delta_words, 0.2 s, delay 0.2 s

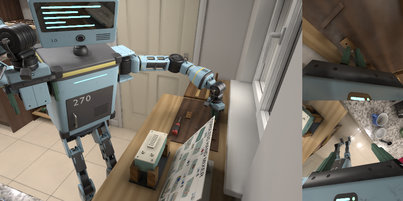R -361 343 565, 0 100 0, -75 0 -66, 110. L 411 726 1061, 8 100 4, -36 -1 93, 16. Base. Camera 760, 1 50 87, 100 -2 0

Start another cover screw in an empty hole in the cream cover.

R right 0 L down 2 tipaway 0 close 13 B500500500
